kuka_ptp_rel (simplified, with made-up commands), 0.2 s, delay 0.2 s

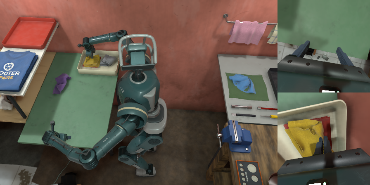R joints 83 66 -97 70 78 -77 6, 483 -557 843, 0 -23 -97, 1 -97 23, 4. L joints 88 55 -98 85 115 -67 -67, 510 247 891, 1 -46 -89, -100 -1 0, 90. Torso joints 362. Base. Camera -60 918 2274, 6 -61 -79, -100 -8 -1

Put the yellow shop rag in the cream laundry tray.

R: PTP_REL {A1 0.06, A2 0.02, A3 -0.06, A4 0.10, A5 -0.37, A6 -0.01, A7 0.19}
R: GRIP(14.2)
